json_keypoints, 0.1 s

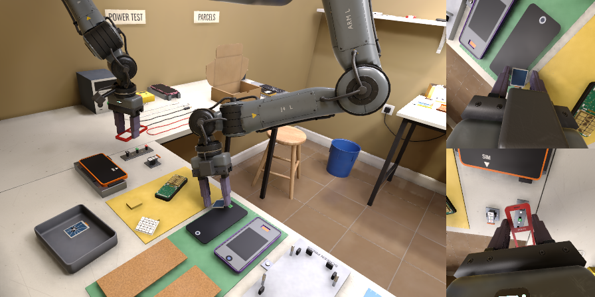R 287 -157 92, 1 0 -100, 35 -94 1, 46. L 250 215 25, 12 42 -90, 47 -82 -32, 45. Base. Camera 679 599 506, -65 -58 -49, -69 72 8
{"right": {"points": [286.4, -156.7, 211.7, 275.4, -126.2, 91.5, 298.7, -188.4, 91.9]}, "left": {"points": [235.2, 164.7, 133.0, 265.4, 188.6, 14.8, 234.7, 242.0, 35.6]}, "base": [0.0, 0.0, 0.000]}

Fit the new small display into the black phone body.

{"right": {"points": [286.0, -156.8, 211.9, 276.7, -130.8, 91.7, 296.6, -183.8, 92.0]}, "left": {"points": [235.2, 166.1, 131.0, 262.0, 195.8, 15.0, 237.9, 237.6, 31.3]}, "base": [0.0, 0.1, 0.000]}
